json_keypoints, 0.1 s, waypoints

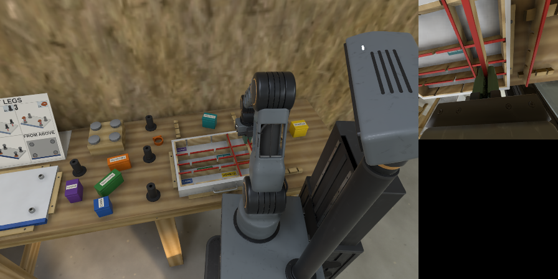R 82 -353 125, -1 1 -100, -97 -25 1, 4. Base. Camera 192 444 957, 4 -69 -73, -100 -5 -1
{"arm": {"points": [83.9, -353.6, 245.3, 94.2, -349.9, 125.2, 70.6, -356.0, 125.4]}, "base": [0.0, 0.0, 0.000]}

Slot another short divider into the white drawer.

{"arm": {"points": [179.3, -335.7, 237.2, 188.7, -333.2, 117.2, 169.0, -338.3, 117.2]}}
